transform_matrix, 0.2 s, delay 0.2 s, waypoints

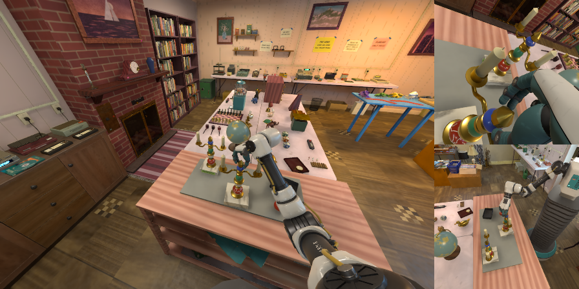R 518 -348 1062, 0 0 -100, 96 27 0, 35, tips 15 22 124, 24 72 125, 7 72 125, -10 40 66, -21 39 60. Base. Camera 72 -39 1556, 75 -31 -58, -38 -93 0
matrix: -0.275 0.962 0.000 0.518 0.962 0.275 -0.004 -0.348 -0.004 -0.001 -1.000 1.062; gripper: 0.035; thumb: 0.015 0.022 0.124; index: 0.024 0.072 0.125; middle: 0.007 0.072 0.125; ring: -0.010 0.040 0.066; little: -0.021 0.039 0.060
base: 0.000 0.000 0.000

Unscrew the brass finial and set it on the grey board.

matrix: 0.537 0.844 0.003 0.519 0.844 -0.537 0.001 -0.347 0.003 0.002 -1.000 1.061; gripper: 0.036; thumb: 0.014 0.022 0.124; index: 0.023 0.072 0.126
base: 0.000 -0.001 0.000
